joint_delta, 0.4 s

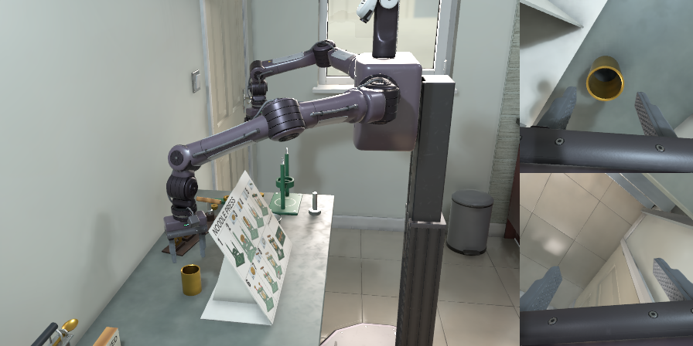R joints 107 54 -124 67 -75 17 151, 540 -461 210, 0 0 -100, 76 65 0, 110. L joints 92 41 -124 52 -64 21 45, 583 433 117, 0 0 -100, 87 50 0, 70. Torso joints 851. Base. Camera 149 1561 809, 18 -92 -36, -98 -18 -3

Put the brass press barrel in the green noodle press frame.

L429469506439547507498500
